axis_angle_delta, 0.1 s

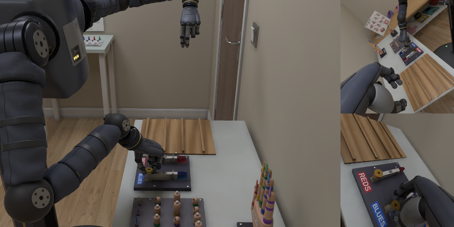R 328 -56 46, -1 1 -100, 80 59 0, 16, tips 15 31 124, 24 62 125, 6 63 125, -10 42 56, -22 41 51. L 428 401 335, 0 0 -100, 0 100 0, 30, tips 15 -24 124, 24 -69 125, 7 -69 125, -10 -40 66, -21 -39 60. Camera 449 -951 699, -5 89 -45, 100 6 0

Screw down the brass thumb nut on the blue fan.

right position: 0.0 0.0 0.0; rotation: -0.02 0.00 -1.00 21.5; gripper: 0.1; thumb: 0.0 0.5 -0.1; index: 0.0 -0.3 -0.1; middle: 0.0 -0.2 -0.1; ring: 0.0 0.0 0.0; little: 0.0 0.1 0.0
left position: 0.0 0.0 0.0; gripper: 3.0; thumb: 0.0 0.0 0.0; index: 0.0 0.0 0.0; middle: 0.0 0.0 0.0; ring: 0.0 0.0 0.0; little: 0.0 0.0 0.0
